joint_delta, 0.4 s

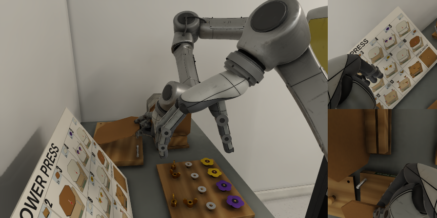R joints 90 36 -116 111 50 -82 -45, 660 -178 131, 82 -52 -22, -27 -1 -96, 0, tips 17 44 134, 18 58 135, 7 49 68, -11 47 60. L joints 34 43 -26 144 37 -116 62, 519 219 257, 0 0 -100, -100 0 0, 104, tips 9 10 133, 25 -112 135, 6 -113 135, -11 -113 131. Torso joints 741. Base. Camera 599 571 454, -5 -94 -33, -100 5 2

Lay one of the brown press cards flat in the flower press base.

R432465468447401507561500t502518492i503482492m500500500r500500500 B500500500
